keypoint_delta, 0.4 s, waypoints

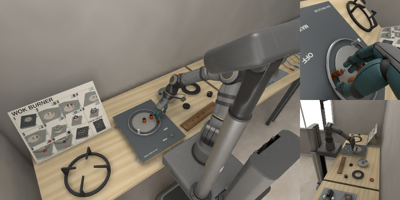R 56 837 720, 0 100 0, -83 0 -55, 29, tips 13 21 104, 20 64 108, 6 62 107. Base. Camera 938, 0 71 71, 100 1 0

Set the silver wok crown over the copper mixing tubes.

R500497499496499498504500504t500501500i500494498m499496499 B500500500
